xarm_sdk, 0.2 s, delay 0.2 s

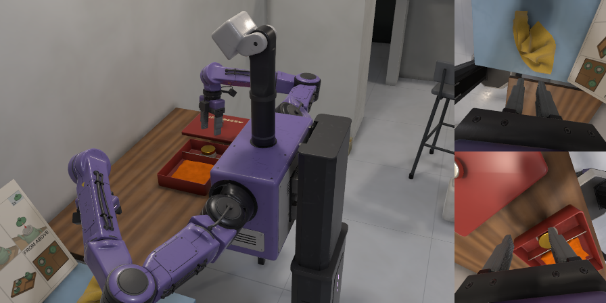R 415 -444 872, 4 15 -99, -90 43 3, 65. L 362 302 971, 0 0 -100, 100 1 0, 24. Base. Camera -323 1054 1803, 35 -77 -53, -92 -38 -5
right.set_servo_cartesian([415.5, -443.8, 871.9, 178.1, 9.0, -115.9])
right.set_gripper_position(591)
left.set_servo_cartesian([361.6, 302.1, 971.1, -180.0, -0.2, 90.3])
left.set_gripper_position(220)
base.move(0.0, 0.0, 0.0)

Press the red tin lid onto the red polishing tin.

right.set_servo_cartesian([427.2, -493.5, 869.8, 177.6, 6.2, -135.3])
right.set_gripper_position(564)
left.set_servo_cartesian([361.8, 302.3, 971.0, -180.0, -0.2, 90.3])
